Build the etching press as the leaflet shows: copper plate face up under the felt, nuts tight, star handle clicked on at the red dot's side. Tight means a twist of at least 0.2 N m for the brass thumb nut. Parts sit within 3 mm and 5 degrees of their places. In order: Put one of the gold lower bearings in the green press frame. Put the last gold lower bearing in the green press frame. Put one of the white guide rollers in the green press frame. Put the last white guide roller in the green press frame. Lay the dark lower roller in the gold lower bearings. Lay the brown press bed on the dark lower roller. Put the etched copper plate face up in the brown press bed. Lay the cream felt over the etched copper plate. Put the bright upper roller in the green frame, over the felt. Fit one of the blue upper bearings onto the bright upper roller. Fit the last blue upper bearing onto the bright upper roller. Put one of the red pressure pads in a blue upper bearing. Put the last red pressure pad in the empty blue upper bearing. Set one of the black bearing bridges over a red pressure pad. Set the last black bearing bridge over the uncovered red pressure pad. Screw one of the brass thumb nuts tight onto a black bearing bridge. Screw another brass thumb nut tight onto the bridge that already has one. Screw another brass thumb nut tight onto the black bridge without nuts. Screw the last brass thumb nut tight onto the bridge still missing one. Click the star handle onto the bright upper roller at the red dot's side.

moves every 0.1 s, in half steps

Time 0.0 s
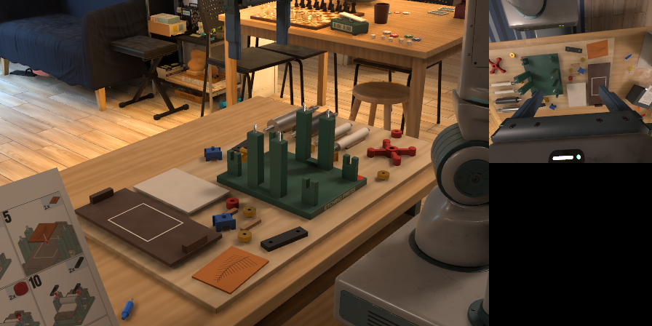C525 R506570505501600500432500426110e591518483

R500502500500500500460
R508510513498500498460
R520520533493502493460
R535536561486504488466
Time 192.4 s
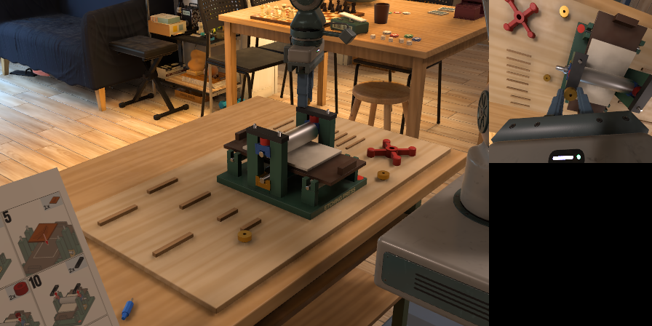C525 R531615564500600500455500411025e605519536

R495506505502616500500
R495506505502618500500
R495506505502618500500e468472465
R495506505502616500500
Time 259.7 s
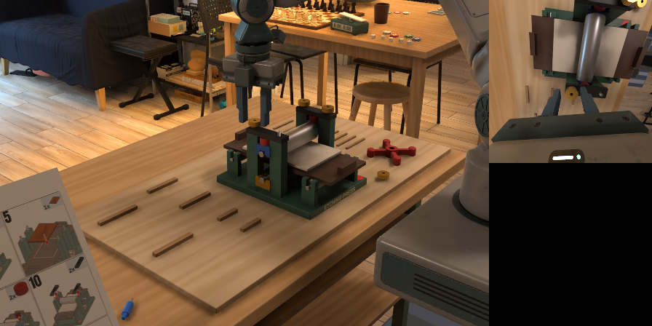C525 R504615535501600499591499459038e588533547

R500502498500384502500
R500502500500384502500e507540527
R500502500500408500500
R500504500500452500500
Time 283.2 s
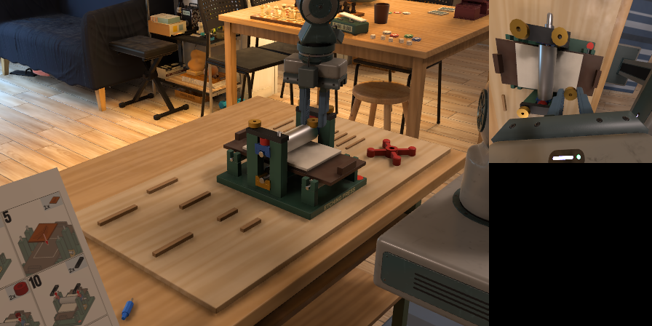C525 R532614530501600500592499461024e608510527

R441480478498412498500e478538546
R441480476498412500500e469536542
R443486475498416500500e466538540
R448494479500424500500
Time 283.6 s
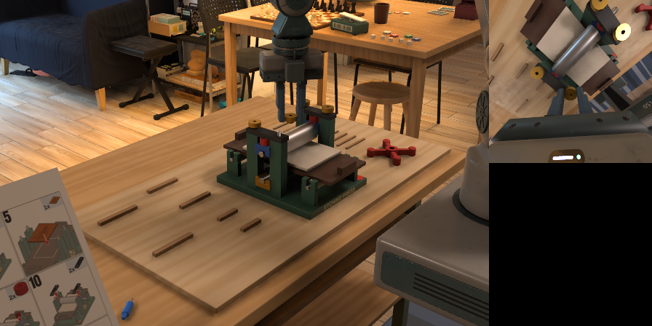C525 R520610525502600499598499519024e602518536

R463510486500444500500
R478520492500466500500
R491518497500486500500
hold
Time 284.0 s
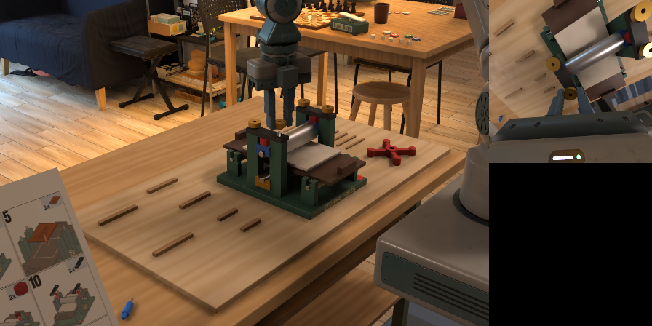C525 R516612524502600500591498540024e596524540

hold
hold
R502502500
R500502500498500500500
R500504500
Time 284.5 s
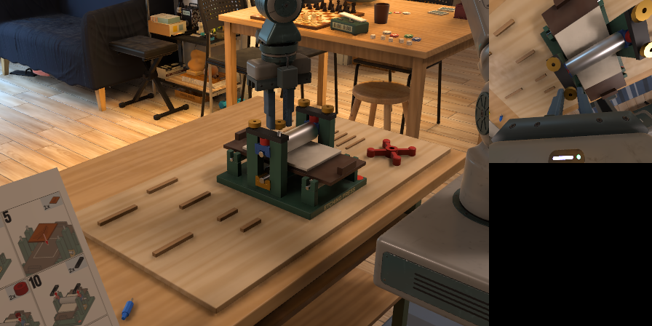C525 R516612524502600499592499540024e596524541

R500506500496500501500
R502508500
R500508500
R500510500
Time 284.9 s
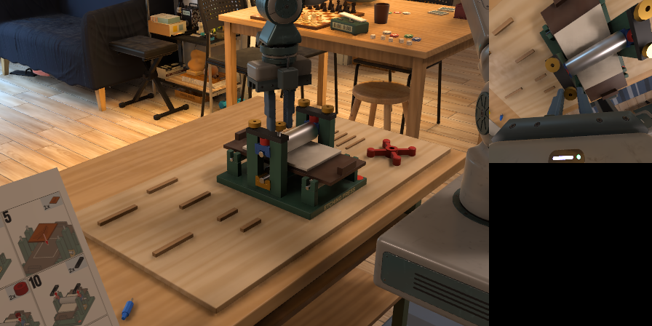C525 R516613524502600498592499540024e597525541

R500510500
R500508500
R500508500
R500508500
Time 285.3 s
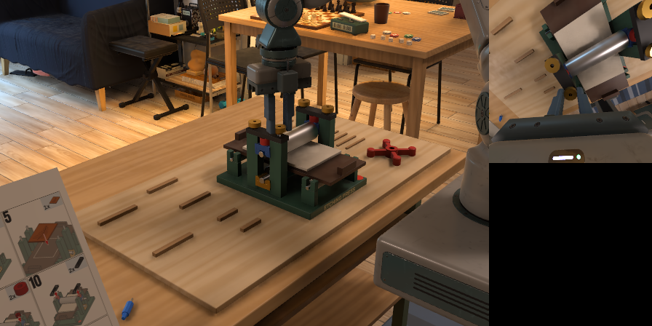C525 R516615524501600498592500540024e596525542

R500508500
hold
hold
R500504500502544500500
R500504500502588500500e496460462
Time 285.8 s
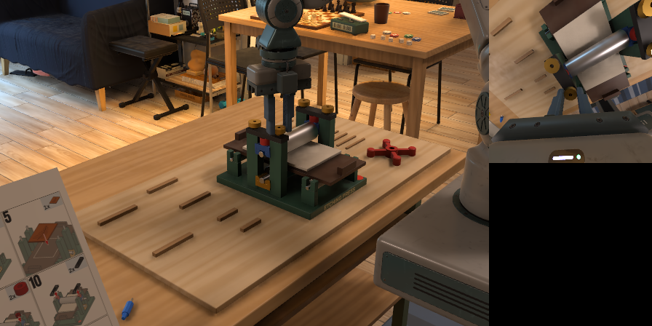C525 R516615524501600498595500532024e596524541

R500504500502614500500
R500504500500616498500
R500504500500616498500
R498504500500616498500e485458446
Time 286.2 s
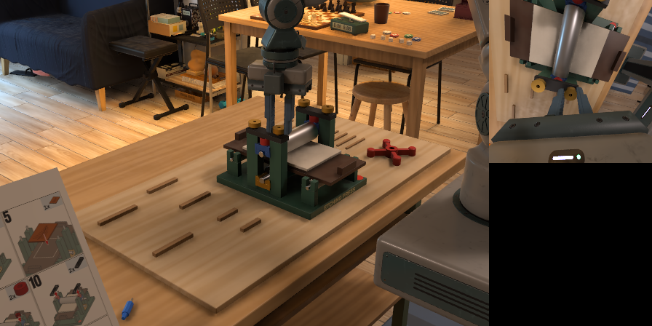C525 R516615524500600498593499464023e593515531

R498504500500616498500
R498504500500616498500
R498504500500616498500e481468448
R496504501500616498500
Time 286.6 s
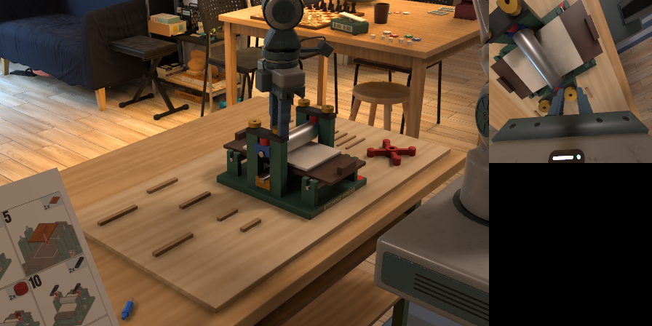C525 R516615524499600499538499408023e589508520

R496504501500616498500
R496504503500616498500
R496504503500616498500e485482460
R496504503502616500500
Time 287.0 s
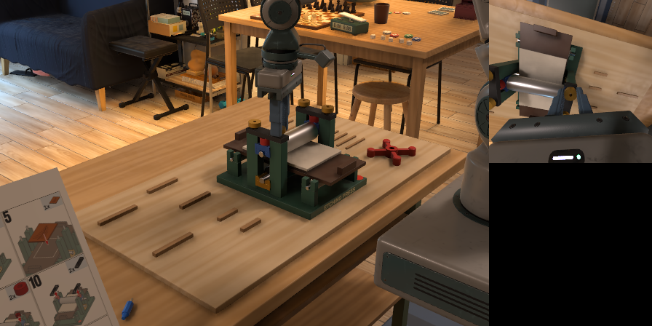C525 R516615524500600500460500409023e585504512

R496504503502614500500
R496504503502614500500
R498504502502616500500e487490472
R498504502500616498500
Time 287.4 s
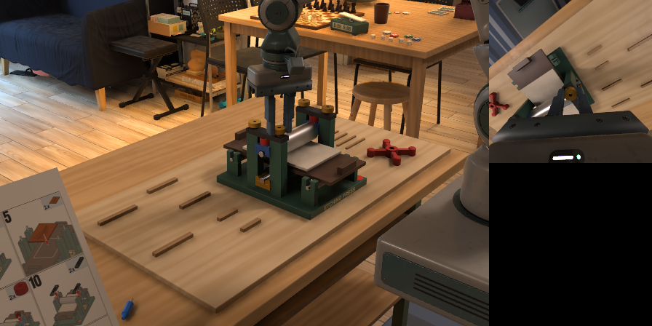C525 R516615524500600500403501475023e581502505

R498504502500616498500
R498504502502616498500
R500504502502616498500
R500504502502616498500
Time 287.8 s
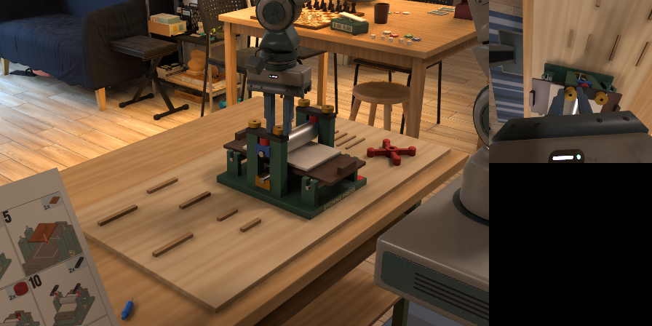C525 R516615524501600500415501553023e578501501

R500504502502616498500
R500504502500616498500e495498483
R500504502500616498500
R500504502500608498500
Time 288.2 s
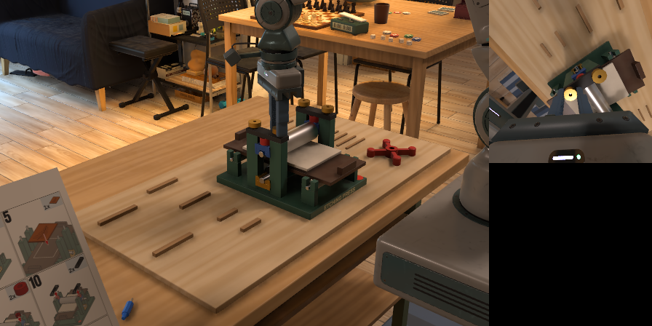C525 R516615524502600499479501598023e576501497

R502504500500570498500
R502504500500530498500
hold
hold
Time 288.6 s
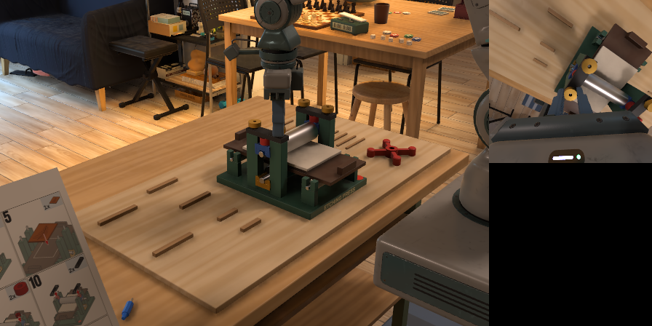C525 R516615524502600499511501599023e575500496

R502504500500500500515
hold
hold
R498502500500498498500
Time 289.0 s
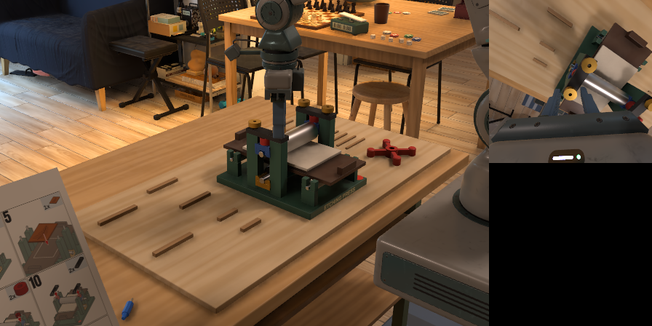C525 R516615524501600499511501599038e575500496

R498504500500492498500
R500502500500454500500
R500502500498414502500
R500500500498390502500e519498517
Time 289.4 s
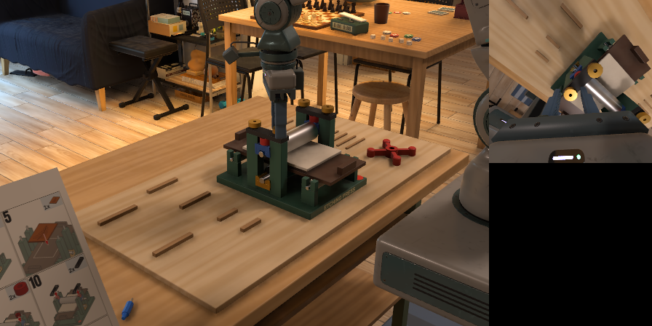C525 R516616524502600499491501600038e575500497

R500502502498384500500
R500502502498384500500
R500502500498384500500
R500500500498384502500
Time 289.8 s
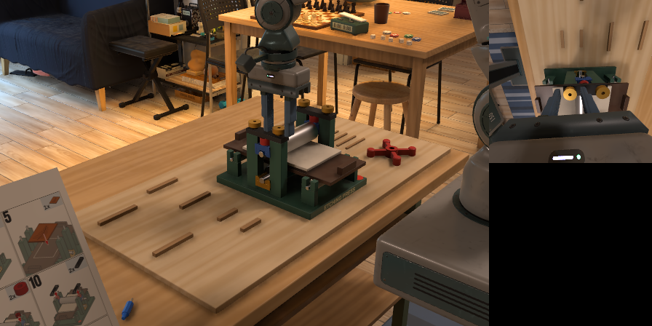C525 R516615524502600499423502563038e578501501

R500500500498384502500e520502521
R500502500498384502500
R500502500500384500500
R500502500500384500500
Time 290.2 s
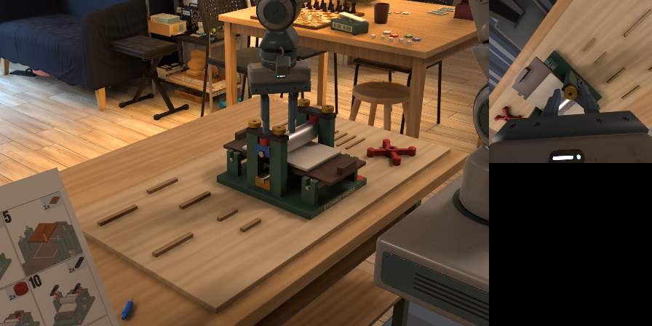C525 R516615524502600499403501478038e581502506

R500502500498386500500e521506527
R500502502498386502500
R500502502498384502500
R500502498500384502500e522510531
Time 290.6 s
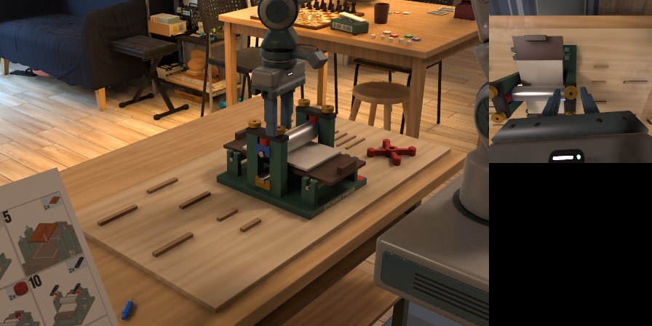C525 R516615524501600499448500414038e584504512

R500502500500384500500
R502502502500384500500
R500502500500384500500e525520540
R500502500498386500500
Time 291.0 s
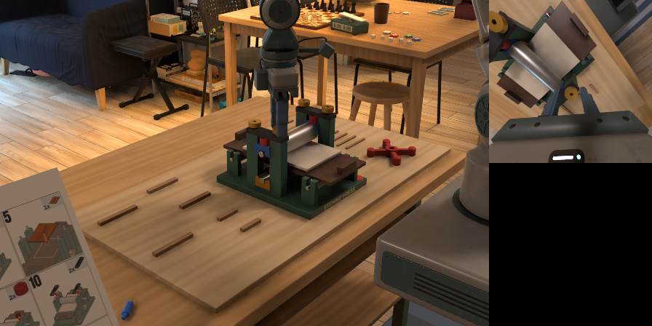C525 R516615524501600500526499404038e588508520

R500502500498386500500
R500500502500384502500
R500500500500384502500e524532547
R500502500500384502500
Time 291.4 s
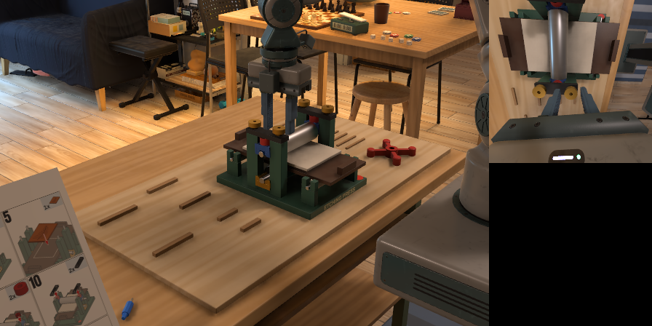C525 R516614524501600500588499452038e592514529

R500504500498386500500
R500502500500384500500
R500502500500392500500e518544546
R500502502500430502500
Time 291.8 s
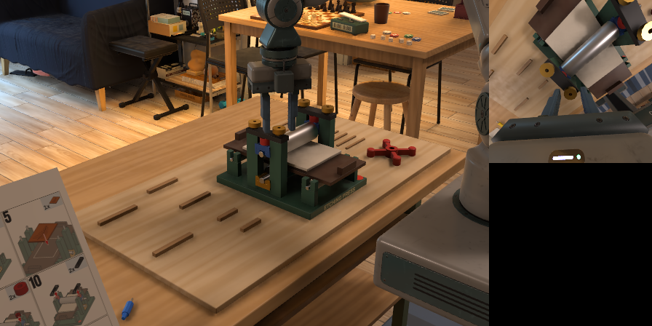C525 R516614524501600499596499529038e596523539

R500504500500472500500
R500502500500496500500
hold
hold
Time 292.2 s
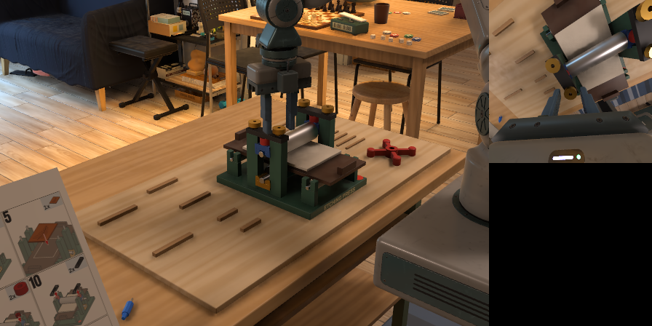C525 R516614524501600499591499540038e596525541

R502502500500500500462
hold
hold
hold
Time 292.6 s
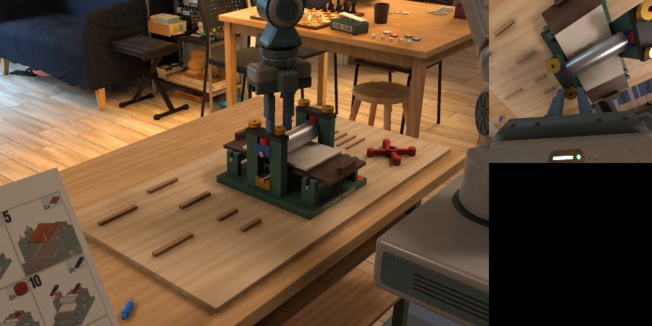C525 R516614524501600499591500541025e596524541

R502502500500526500500
R502504500500570498500
R502504500500608498500
R500504500500622498500e485448446
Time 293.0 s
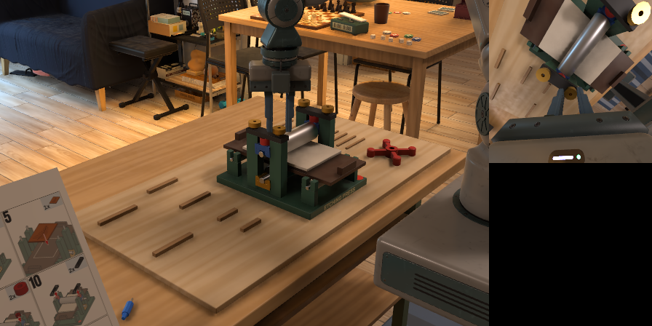C525 R516614524500600499599500490025e595519536

R500504500502624498500
R500504500502624498500e480456443
R498504500500624498500
R498504500500622498500
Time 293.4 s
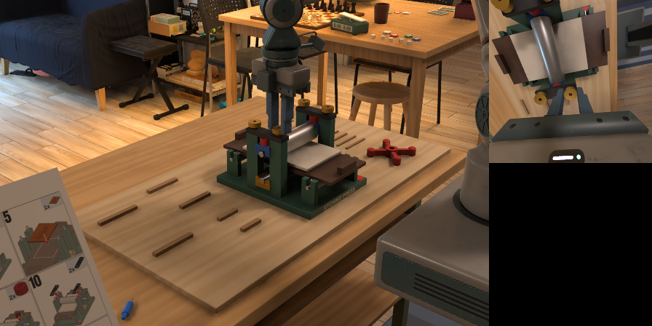C525 R516615524500600499557499418025e591511525

R498504500500622498500
R498504500500624498500e481472448
R496504501500624500500
R496504501502624500500
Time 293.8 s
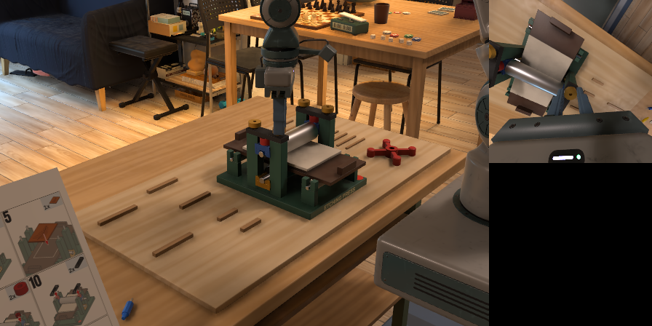C525 R516615524501600499476499403025e586505515

R496504503502624500500e485482458
R496504503502624498500
R496504503500622500500
R496504503502622500500
